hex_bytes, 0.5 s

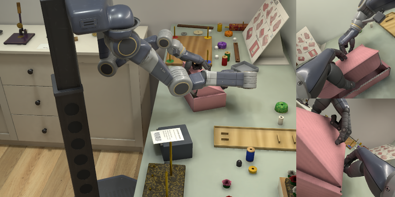R 295 930 1530, -19 90 39, -18 -42 89, 0, tips 15 42 124, 24 51 125, 6 50 125, -10 41 61, -21 40 55. L 185 873 1527, 15 98 -12, -98 13 -13, 78, tips 15 3 124, 24 -90 125, 7 -92 125, -10 -41 64, -22 -39 58. Base. Camera 978, -2 54 84, 100 4 0

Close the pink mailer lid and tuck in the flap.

800800800800800800FFC8008008008008008008008008008008008008008008007F382685F8A27FF81C1E880181F7FF8017D67FF8017E47FE800800800800800800800800800
